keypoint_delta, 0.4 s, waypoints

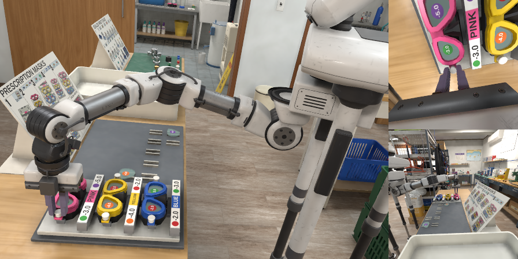R -260 546 578, 0 100 0, 100 0 3, 17. Base. Camera 619, 5 46 89, 99 -11 0

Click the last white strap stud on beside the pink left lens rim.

R499502501485500499515500500 B500500500
